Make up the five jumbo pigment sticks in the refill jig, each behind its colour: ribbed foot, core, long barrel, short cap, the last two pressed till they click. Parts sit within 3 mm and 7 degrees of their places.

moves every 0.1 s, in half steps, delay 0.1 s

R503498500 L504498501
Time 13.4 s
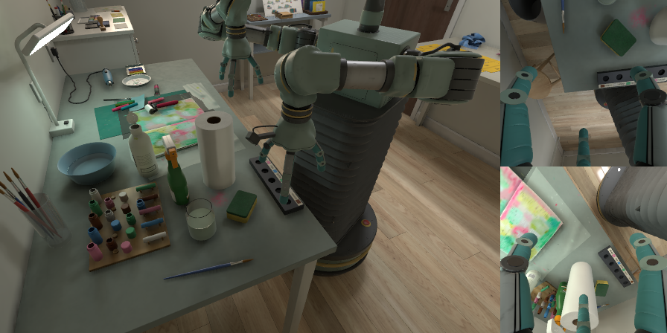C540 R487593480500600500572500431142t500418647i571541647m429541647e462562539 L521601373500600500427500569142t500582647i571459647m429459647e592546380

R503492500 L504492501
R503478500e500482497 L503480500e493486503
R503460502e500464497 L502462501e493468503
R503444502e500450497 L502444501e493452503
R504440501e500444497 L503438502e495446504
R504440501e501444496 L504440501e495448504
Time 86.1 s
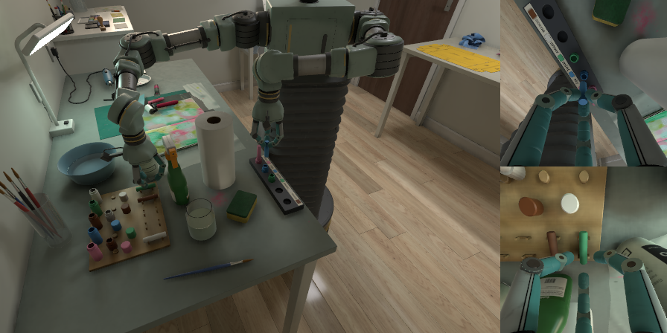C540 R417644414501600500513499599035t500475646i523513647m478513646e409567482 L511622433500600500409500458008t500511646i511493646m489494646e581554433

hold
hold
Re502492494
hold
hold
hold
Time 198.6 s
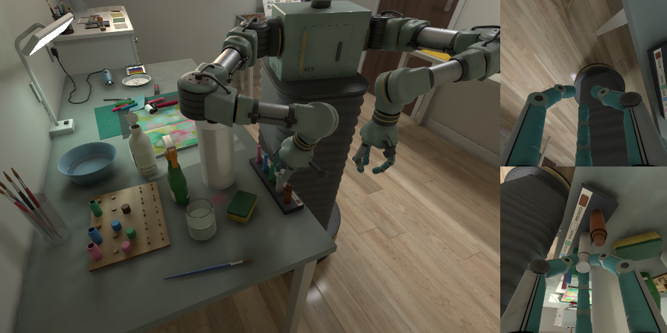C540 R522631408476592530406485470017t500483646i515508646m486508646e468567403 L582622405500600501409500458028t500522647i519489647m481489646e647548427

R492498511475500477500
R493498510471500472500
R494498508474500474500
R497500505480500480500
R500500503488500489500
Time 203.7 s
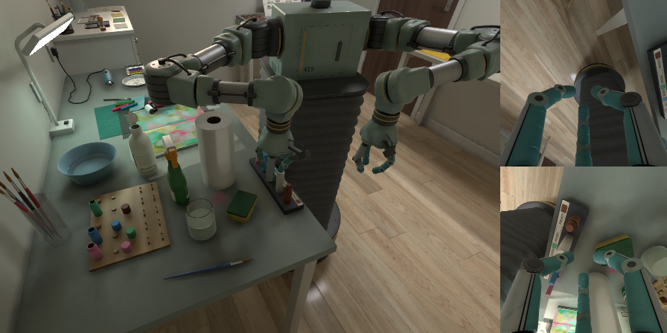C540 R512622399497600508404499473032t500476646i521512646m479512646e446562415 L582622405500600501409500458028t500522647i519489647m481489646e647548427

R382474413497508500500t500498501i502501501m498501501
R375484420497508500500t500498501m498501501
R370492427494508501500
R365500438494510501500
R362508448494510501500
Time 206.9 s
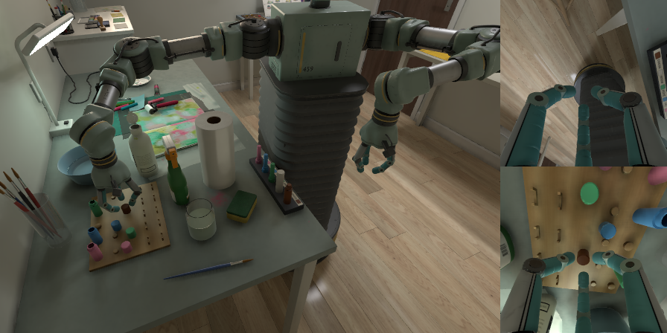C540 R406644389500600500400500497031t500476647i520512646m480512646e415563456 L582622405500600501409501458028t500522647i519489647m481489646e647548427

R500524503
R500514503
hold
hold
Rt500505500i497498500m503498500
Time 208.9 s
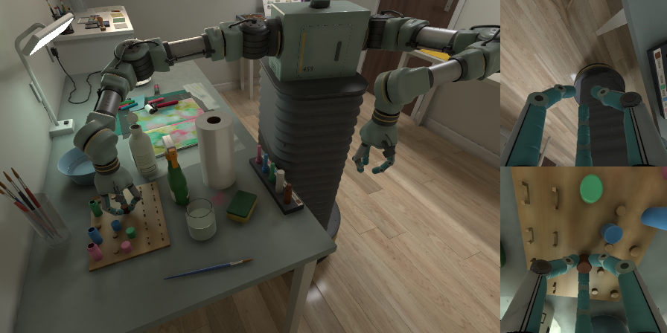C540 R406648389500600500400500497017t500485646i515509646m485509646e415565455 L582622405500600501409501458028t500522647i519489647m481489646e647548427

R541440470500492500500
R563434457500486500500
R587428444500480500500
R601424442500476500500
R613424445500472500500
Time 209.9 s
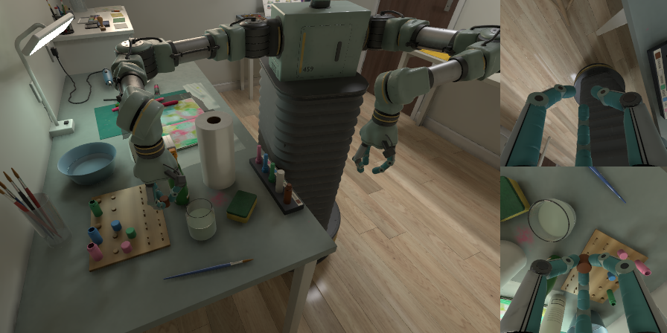C540 R448621372500600500407500462017t500485646i515509646m485509646e423559439 L582622405500600501409501458028t500522647i519489647m481489646e647548427

R639484536500464500500
R638492547501464498500
R635502555501466498500
R633506561501466498500
R633510561498468499500
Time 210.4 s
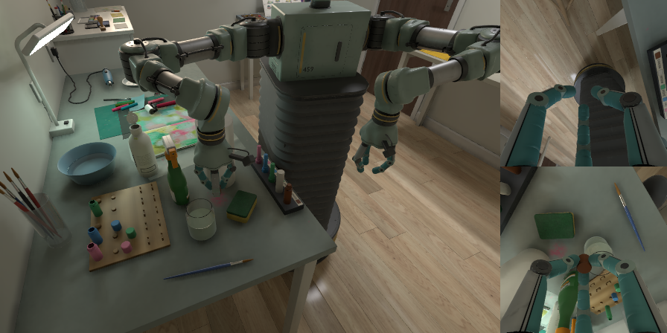C540 R480619381499600500422500437017t500485646i515509646m485509646e429557431 L582622405500600501409501458028t500522647i519489647m481489646e647548427

R632510560500468497500
R632512555501470498500
R632510550501474498500
R622508539500478500500
R607508530500482500500
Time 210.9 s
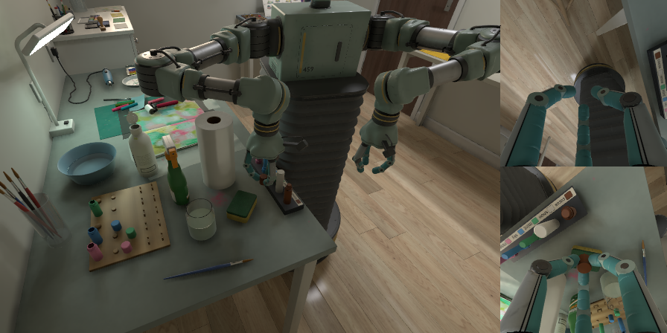C540 R511622394500600500439500420017t500485646i515509646m485509646e442560418 L582622405500600501409501458028t500522647i519489647m481489646e647548427

R584510521
R564512514501494498500
R537508507
hold
hold
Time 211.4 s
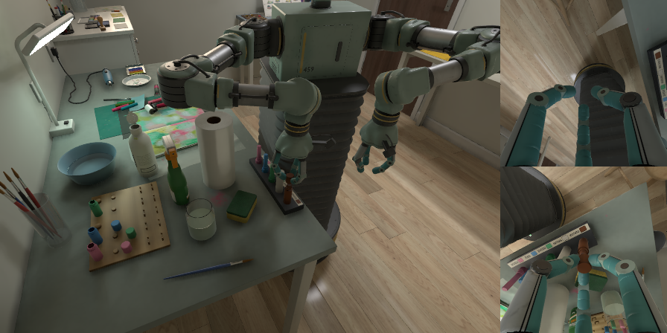C540 R526625397500600500445500416017t500485646i515509646m485509646e457562408 L582622405500600501409500458028t500522647i519489647m481489646e647548427

hold
hold
Rm513493492
R500498503
hold
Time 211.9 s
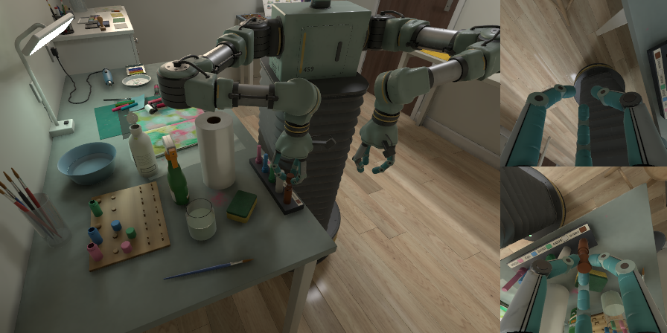C540 R526625397500600500445500416017t500485646i515509646m485509646e457562408 L582622405500600501409500458028t500522647i519489647m481489646e647548427

hold
R499508504498500496500
R498518506497500490500
R495522507497502480500
R491518506498502472500
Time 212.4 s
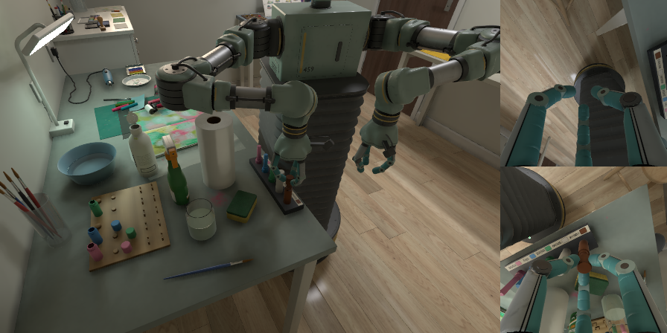C540 R526628397506600499445502416017t500485646i515509646m486509646e454565410 L582622405500600501409500458028t500522647i519489647m482489646e647548427

R488512503499500467500
R486508502499500467500
R489506502498500472500
R493504503498500479500
R503502502499500487500
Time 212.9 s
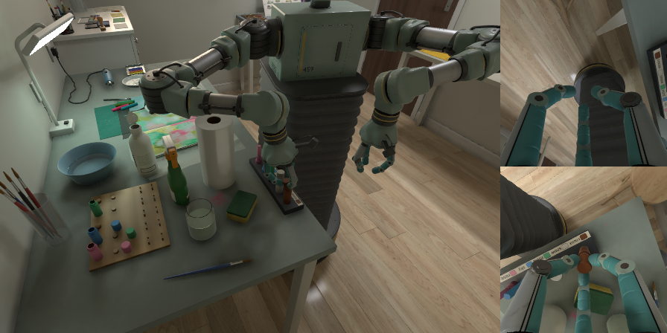C540 R524631398529596498447515417017t500485646i515509646m486509646e440572420 L582622405500600501409501458028t500522647i519489647m481489646e647548427

R510500503500500497500
R515498503501500513500
R515498503500500527500
R514496500500500537500
R512498501501500540500
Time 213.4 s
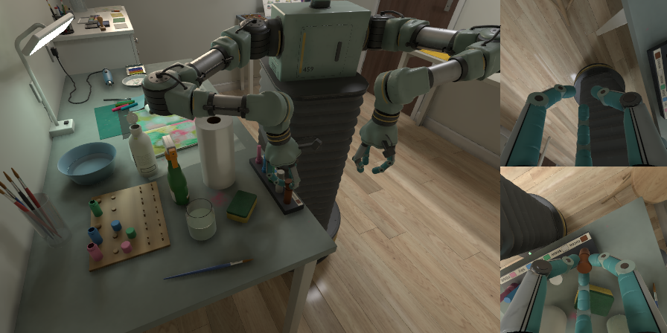C540 R526631398521598499446510417017t500485646i515509646m486509646e444572417 L582622405500600501409501458028t500522647i519489647m481489646e647548427

R506498502501500533500
R502500501500500524500
hold
R500498503
Rm512492494
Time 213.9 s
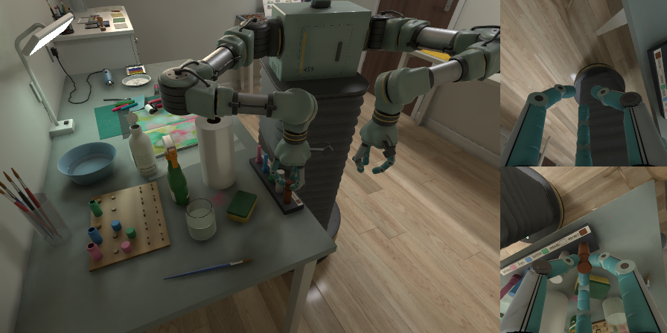C540 R526632398501600499445499417017t500485646i515509646m486509646e457566408 L582622405500600501409500458028t500522647i519489647m481489646e647548427

hold
hold
hold
hold
R502498504
hold
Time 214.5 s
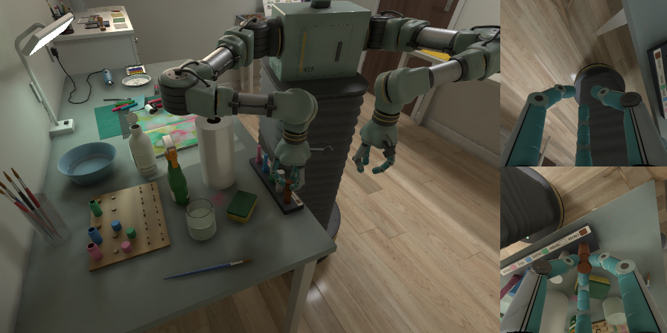C540 R526632398501600499445499417017t500485646i514509646m485509646e457566408 L582622405500600501409500458028t500522647i519489647m481489646e647548427

hold
hold
R502504501t500518490i478486485m523487485
R502510501t500529481i466480471m535480471
R500516503t500533477i462478464m539478464
R500518503
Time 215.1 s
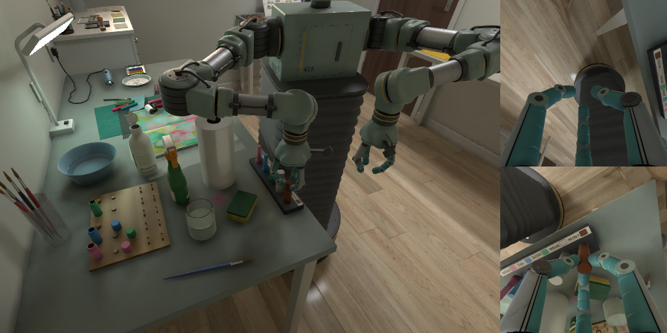C540 R527633398501600499445499417016t500485646i514508645m486509645e457567408 L582622405500600501409500458028t500522647i519489647m481489646e647548427

R500522503
R499526502t500531478
R498526503t500532477
hold
hold
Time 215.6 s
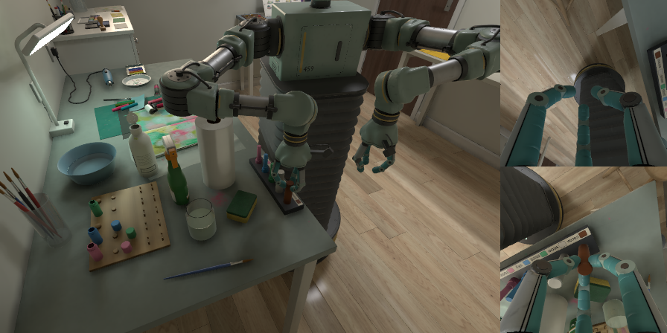C540 R527634398501600498445499417015t500487645i514509645m487509644e457568408 L582622405500600501409500458028t500522647i519489647m481489646e647548427

R498516503
R498508503
R498500503
R498494503502500501500t500524485i470482477m530481477
R499494504t500509496i488493494m512493494
R499494504t500499500i500501500m500501500
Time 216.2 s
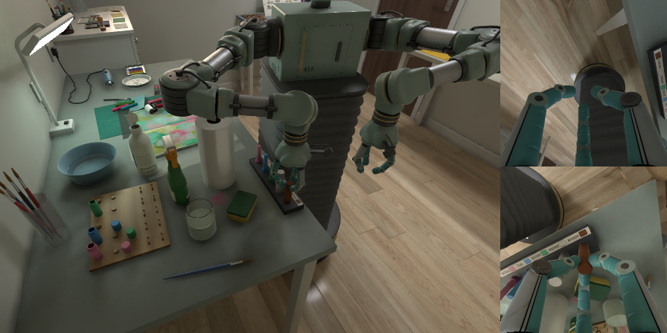C540 R527633398501600499445499417016t500486645i514509645m486509645e457567408 L582622405500600501409501458028t500522647i519489647m481489646e647548427

Rt500498500i501501500m499501500
Rt500498499i502501499m498501499
Rt500497499i503501499m498501499
Rt500491500i507503500m493503500
Rt500491501i507503501m493503501
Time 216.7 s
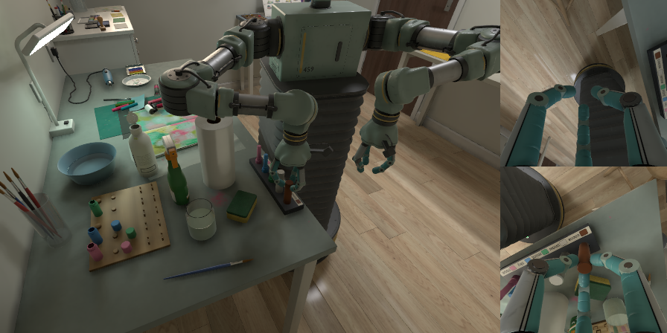C540 R526633398501600499445499417023t500482645i518511645m483511645e457567408 L582622405500600501409500458028t500522647i519489647m481489646e647548427

Ri504502501m495502501
Rt500497501i502501501m498501501
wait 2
R500494503 L500494503
R500486503e503490500 L500486503e500490500
R502470501e503474500 L500470503e500476500
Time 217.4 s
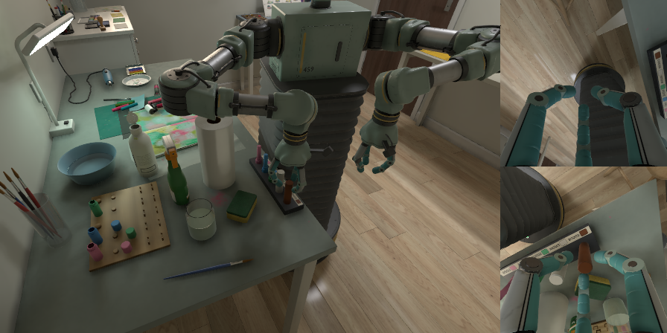C540 R526632398501600499445499417038t500473646i523513646m477514646e457567408 L582622405500600501409501458028t500522647i519489647m481489646e647548427

R502454501e504458498 L502454501e500460500
R500444503e504452498 L500444503e500454500
R502448504e503454500 L500448503e500454500
R500448503e503454500 L500448503e500454500
R500454503e503456500 L502454501e500458500
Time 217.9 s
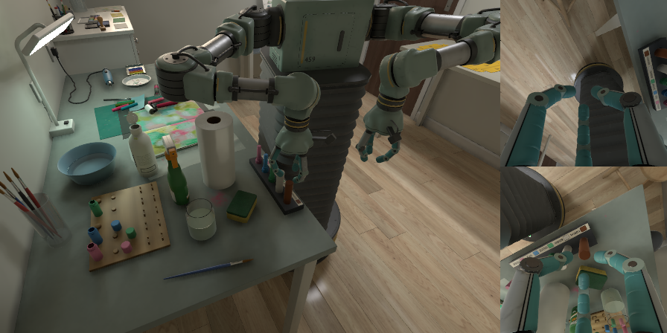C540 R526621398501600499445499417038t500473646i523513646m477514646e457555408 L582610405500600501409500458028t500522647i519489647m481489646e647536427

R500456503e503460500 L502458501e500462500
R500458503e503462500 L500460503e500464500
R502458501e503462500 L502460504e500464500
R502456501e503460500 L502456504e500462500
R500456503e504460498 L500456503e501460498
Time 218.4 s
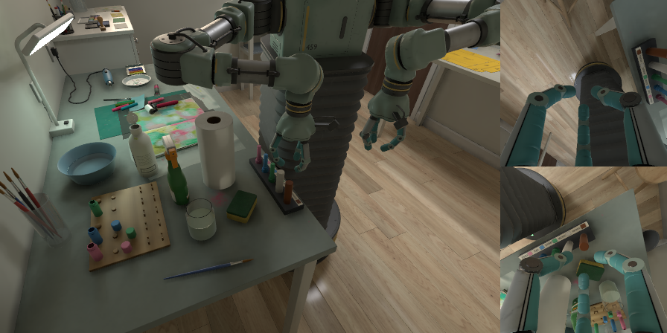C540 R526612398501600499445499417038t500473646i523513646m477514646e457548408 L582602405500600501409500458028t500522647i519489647m481489646e647529427

R500452503e503456500 L500452503e498456499
R500452503e503454500 L500452503e498456499
R500452503e504456498 L500454503e501458498
R502462504e504460498 L500462503e500462497
R502474504 L500476503e501474498
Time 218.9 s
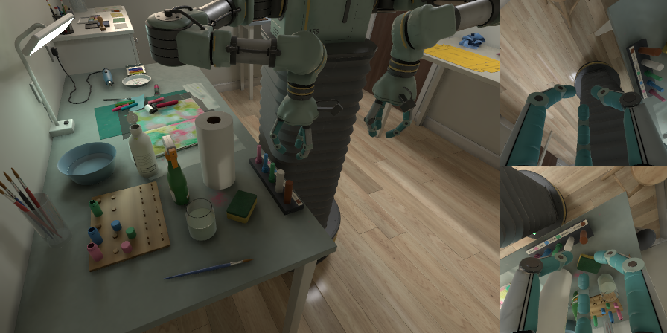C540 R526601398501600499445499417038t500473646i523513646m477514646e457537408 L582591405500600501409500458028t500522647i519489647m481489646e647518427

R502490501
hold
hold
hold
hold
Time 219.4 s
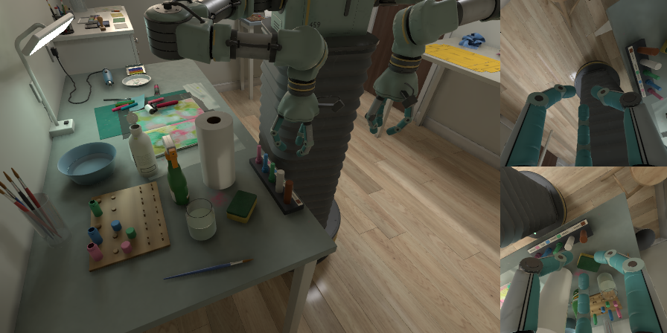C540 R526600398501600499445499417038t500473646i523513646m477514646e457534408 L582589405500600501409501458028t500522647i519489647m481489646e647515426

hold
B497498505
B489494519
B479487537
B471482551
B468479557
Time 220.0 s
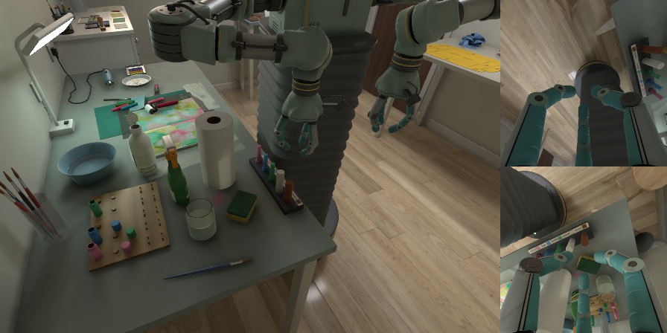C540 R530600399500600499450500414038t500473646i523513646m477514646e459533407 L585590409500600501412501453028t500522647i519489647m482489646e648515436

B470480554
B476485542
R503502492 B486492524
hold
hold
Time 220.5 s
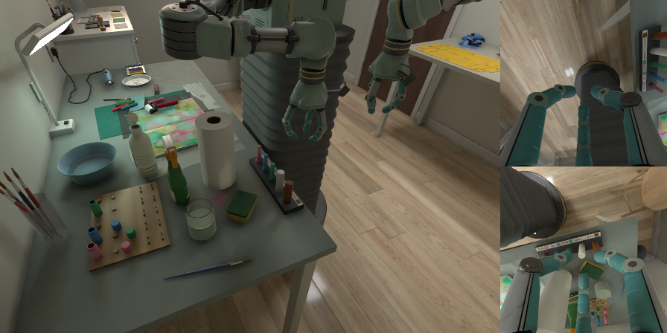C540 R535599411501600498465499406038t500473646i523513646m477514646e466534404 L587588430500600500421500439028t500522647i519489647m481489646e647515464

hold
hold
hold
hold
hold
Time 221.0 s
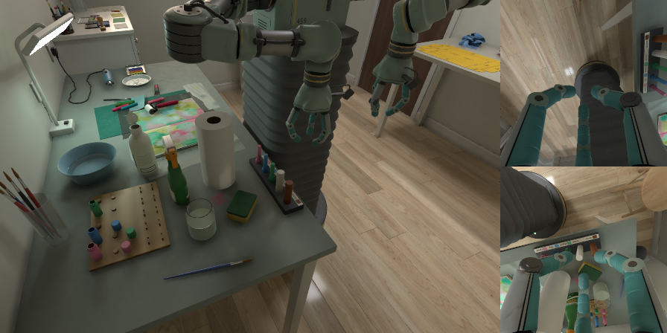C540 R536599409501600499465499406038t500473646i523513646m477514646e466533404 L589589429500600501421500439028t500522647i519489647m481489646e647515464

L503498500
hold
hold
hold
R476498495500502500500t500503500i497499500m502498500
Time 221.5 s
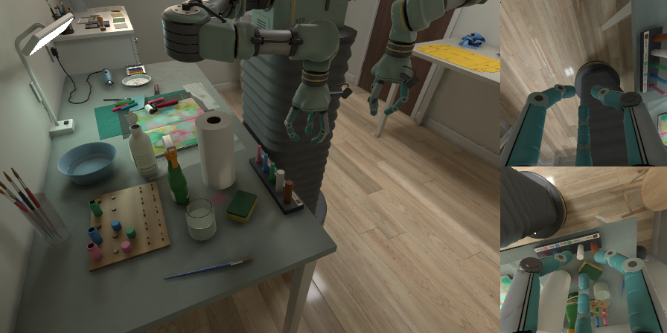C540 R536599409501600499465499406038t500473646i523513646m477514646e466533404 L589589428500600501421501439028t500522647i519489647m481489646e647515464

R450500487500504500500t500506498i492495497m508495497
R419506472499506502500t500502500i498499500m502499500
R398512461499510502500t500507497i491494496m510494496
R380518448499514502500t500498501i502501501m498501501
R369524443500518503500t500498501
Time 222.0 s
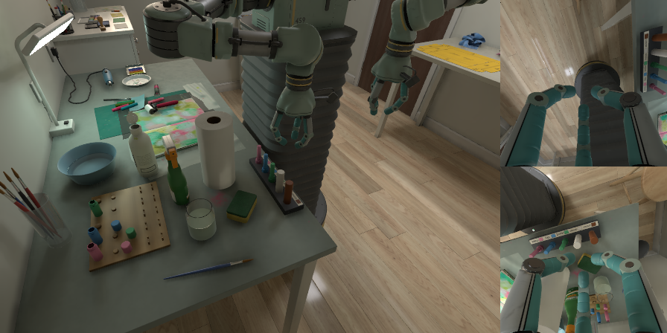C540 R521601403500600499460499408023t500479645i516509644m484509644e448533411 L589589429500600501421500439028t500522647i519489647m481489646e647515464

R367526439499520504500
R367526439499520504500
R368526437499522504500i501501501
R366528436499522504500
R365528438497524505500
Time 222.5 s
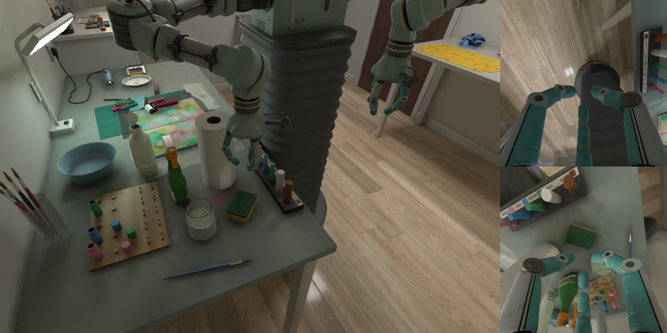C540 R492607389498600499447498415031t500476646i520512646m480512646e432533421 L589589429500600501421500439028t500522647i519489647m481489646e647515464

R367528439497524505500
R365528445497524505500
R363528451497524505500
R358530462497524505500
R356528471497524505500
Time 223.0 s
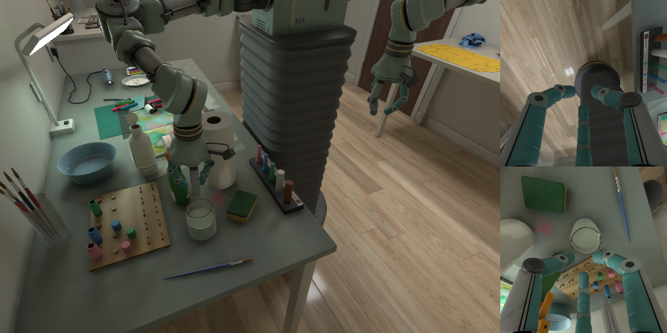C540 R457616374494600499430495428032t500476646i521512647m480512646e423534431 L589589429500600501421501439028t500522647i519489647m481489646e647515464

R353528488497524505500
R354528504497524505500
R354528521498522503500
R358528534498520503500
R360528545498520503500
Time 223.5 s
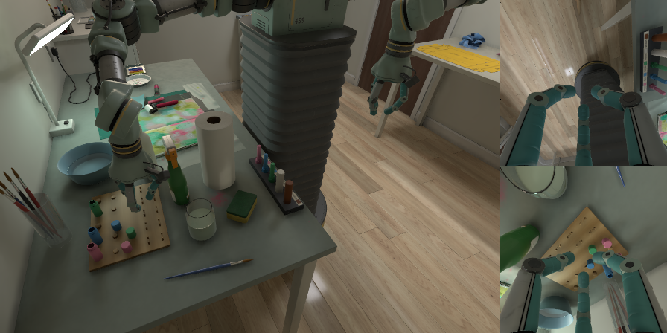C540 R422624372491600498418492443032t500476646i521512647m480512646e417535438 L589589429500600501421501439028t500522647i519489647m481489646e647515464

R364528553497518505500
R376526554498516503500
R392524551498512503500
R416522541
R440522533499504502500
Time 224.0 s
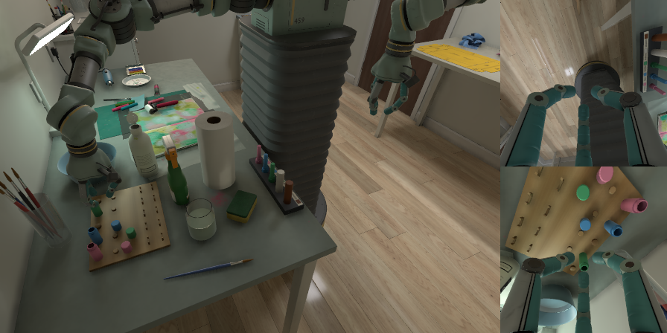C540 R394630382489599498412489453032t500476646i521512647m480512646e414535443 L589589429500600501421501439028t500522647i519489647m481489646e647515464

R466514520
hold
hold
hold
hold
hold
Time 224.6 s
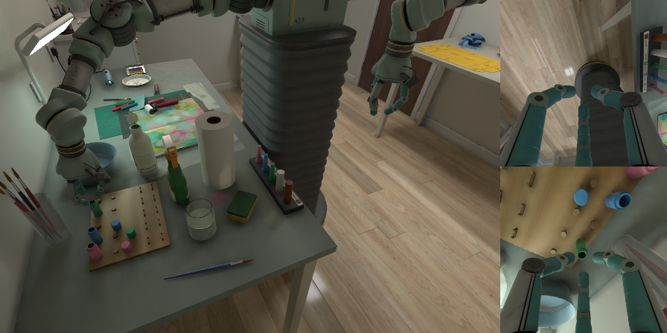C540 R386634386488599498411488455032t500476646i521512647m480512646e413537444 L589589429500600501421501439028t500522647i519489647m481489646e648515464

hold
R505494503
hold
hold
R500496503
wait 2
R500512503
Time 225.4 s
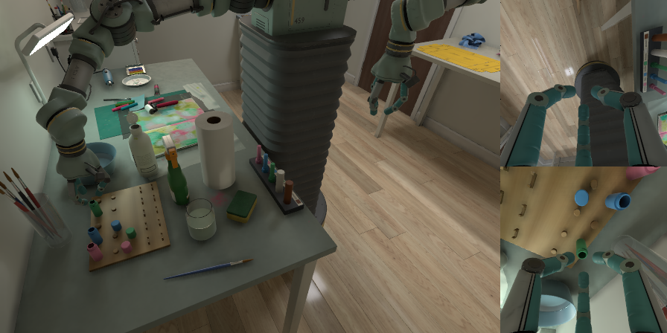C540 R386633386488599498411489455032t500476646i521512647m480512646e413536444 L589589429500600501421501439028t500522647i519489647m481489646e647515464

R499528504
R500540503
R500542503
R502534504
R502524504
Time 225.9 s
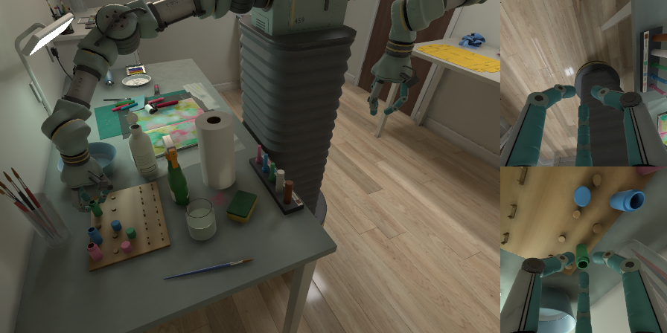C540 R386642386488599498411489455032t500476646i521512647m480512646e417542441 L589589429500600501421501439028t500522647i519489647m481489646e647515464

R502512504
hold
hold
Rt500503501i496498500m502499501
Rt500504501i496497500m503498501
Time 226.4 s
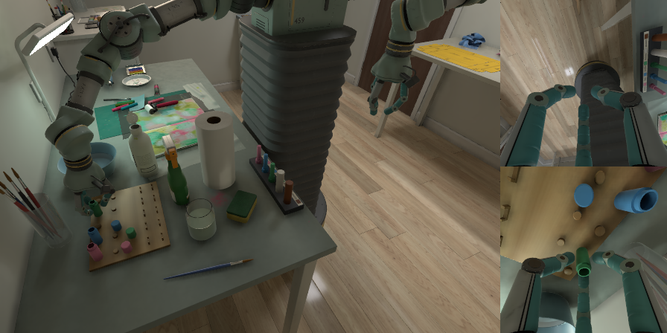C540 R386644386488599498411488455032t500476646i521512647m480512646e417544440 L589589429500600501421501439028t500522647i519489647m481489646e648515464

Rt500505500i495497500m504498500
Rt500506500i495497500m505497500
Rt500506500i495497500m505497500
Rt500503500i495497500m505497500
Rt500504498i495497497m505497497
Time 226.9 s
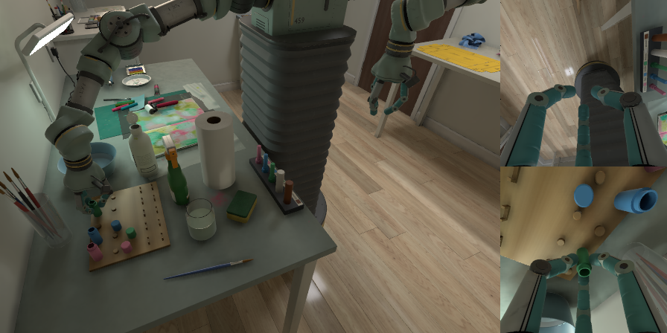C540 R386644386488599498411488455020t500483648i515509648m484509648e417544440 L589589429500600501421501439028t500522647i519489647m481489646e648515464

Rt500508495i490494493m510494493
Rt500512494i486492491m514492491
hold
Rm513493493
hold
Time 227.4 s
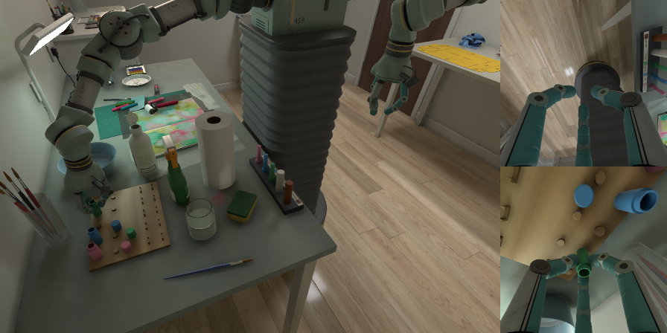C540 R386644386488599498411489455017t500483646i514508646m485508646e417544440 L589589429500600501421501439028t500522647i519489647m481489646e647515464

Rt500510495
hold
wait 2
R506476499
R515458493500504500500
R537444475500512500500
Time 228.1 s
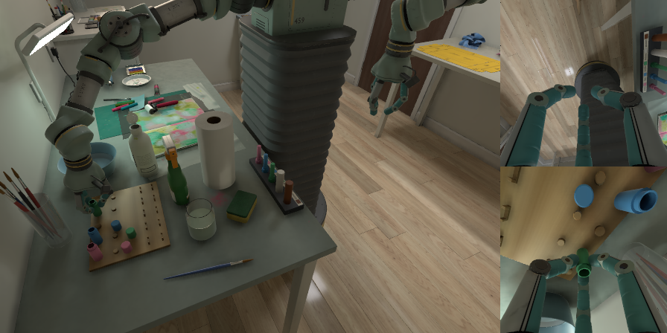C540 R386643386488599498412489455017t500483646i514508646m485508646e417543440 L589589429500600501421501439028t500522647i519489647m481489646e647515464

R565444458498522499500
R590442444497534498500
R606440438497542498500e523482465
R616440441498550496500
R622440447498554496500i488491493m514494493
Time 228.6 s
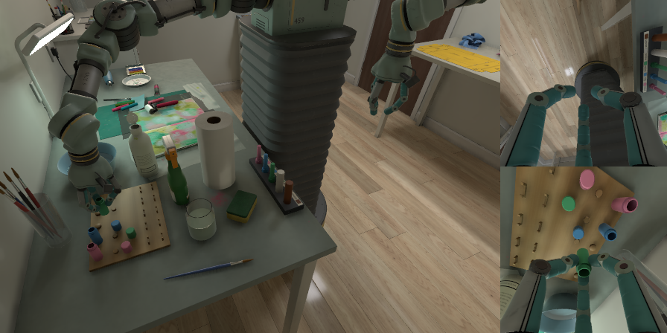C540 R401631376489599499404489473017t500483646i514508646m485508646e418537438 L589589429500600501421501439028t500522647i519489647m481489646e648515464

R627446460496560495500
R631450471496562495500
R635454483498566496500
R637458495498566496500
R639464509498568496500
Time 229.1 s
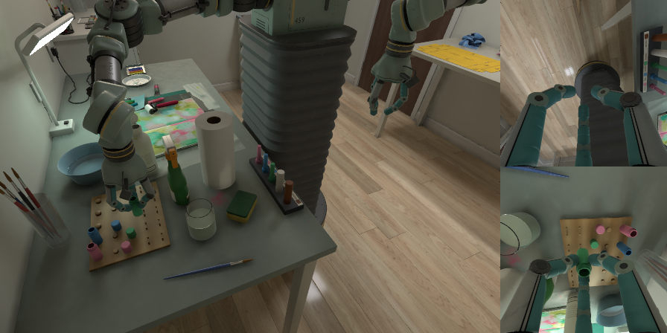C540 R431619366493600501402493521017t500483646i514508646m486509646e423534431 L589589429500600501421501439028t500522647i519489647m481489646e647515464

R639470523500570497500
R638476537501570496500
R633480551501570496500
R628486565500570497500
R624492574501570498500e522506479
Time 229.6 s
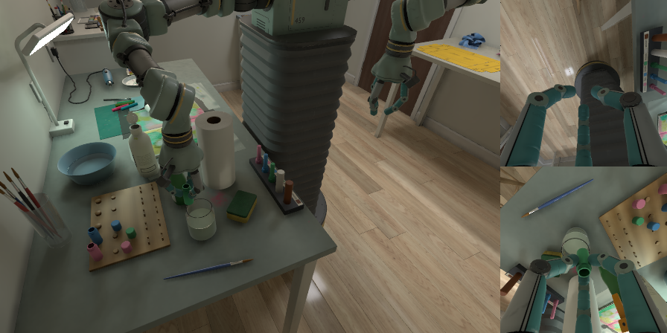C540 R466613373497600504432495573017t500483646i514508646m486509646e428534426 L589589429500600501421501439028t500522647i519489647m481489646e647515464

R618496582502568497500
R614498589504566498500
R609502595504564498500i487493493m512493493
R605506600504560498500
R598510604504556498500
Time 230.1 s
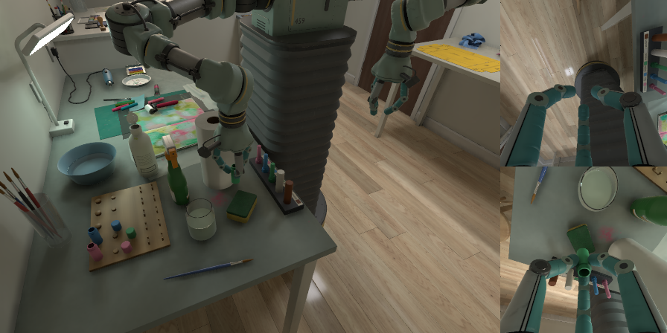C540 R491613391500600506473495596017t500483646i514508646m486509646e432537423 L589589429500600501421501439028t500522647i519489647m481489646e647515464

R592512605504550498500
R581514597503544500500
R570514587503534500500
R553516570503522500500
R538518554503512500500
